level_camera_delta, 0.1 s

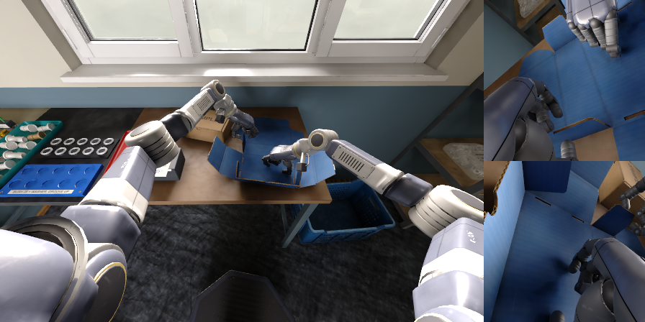R 140 573 434, -1 100 1, -88 -1 47, 34, tips 16 14 109, 15 81 110, 6 44 74, -10 40 67, -21 39 60. L 11 524 568, 0 100 0, -100 0 -3, 18, tips 17 -24 106, 17 -70 107, 6 -44 75, -10 -40 66, -21 -39 59. Base. Head 10 50. Camera 575, 0 77 64, 100 0 0

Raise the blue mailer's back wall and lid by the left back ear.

R502518499498501498507t504499502i497511503m500500500r500500499l500500500 L501511502500500500501t500500500i500500500m500500500r500500500l500500501 B500500500 E500500
